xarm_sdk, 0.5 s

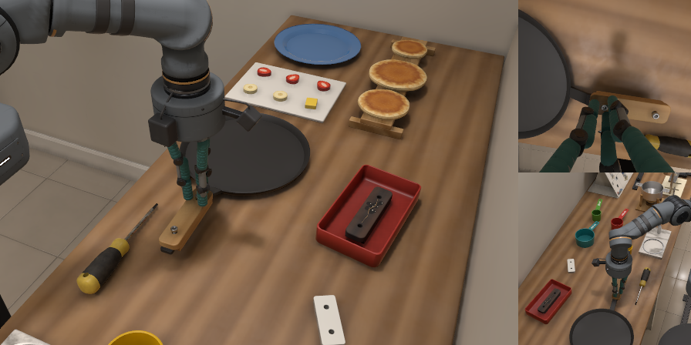R 418 236 63, 1 1 -100, 81 -59 0, 17. Camera 758 -301 647, -30 70 -65, 91 40 1
arm.set_servo_cartesian([418.0, 236.5, 63.5, 180.0, -0.5, 53.9])
arm.set_gripper_position(111)

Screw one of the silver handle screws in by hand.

arm.set_servo_cartesian([418.0, 236.1, 64.6, 179.7, -0.3, 114.8])
